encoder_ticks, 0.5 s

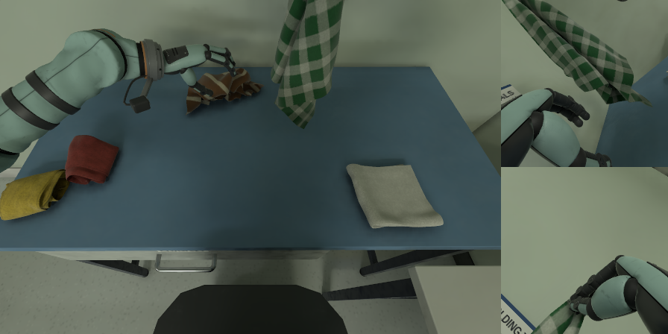R joints 95 57 -28 117 53 -84 81, 544 -93 1361, 86 28 -42, 40 13 91, 0, tips 14 36 104, 18 42 105, 4 32 102. L joints 59 55 -38 102 112 -43 -18, 557 63 987, 22 -53 -82, -31 76 -57, 50, tips 13 -8 104, 18 -71 105, 3 -71 105. Torso joints 194. Base. Head 0 48. Camera 167 1 1297, 52 0 -86, 0 -100 0
3131,2697,1725,3380,2654,1091,2973,0,14,36,104,18,42,105,4,32,102,2725,2671,1617,3213,3324,1563,1847,50,13,-8,104,18,-71,105,3,-71,105,194,0,0,2048,2048,2595

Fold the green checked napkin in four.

3064,2749,1782,3355,2728,1336,2811,0,17,67,87,15,20,94,5,28,99,2725,2671,1617,3213,3323,1563,1848,50,13,-8,104,18,-71,105,4,-71,105,194,0,0,2048,2047,2595
